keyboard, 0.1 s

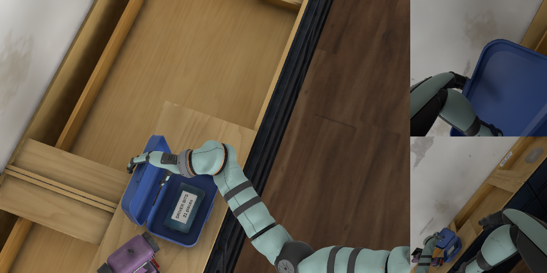R 567 1320 799, -79 9 -61, -52 42 74, 81, tips 13 -10 103, 18 89 104, 3 90 105. L -167 1547 584, -51 83 -23, 84 43 -32, 70, tips 13 2 105, 18 -81 105, 3 -80 105. Camera 1836, -2 91 40, 100 2 0

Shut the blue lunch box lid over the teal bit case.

L> d13 r2 s5 i1 j1 x7 thumb 0 -5 1 index -1 6 1 middle 0 -1 0
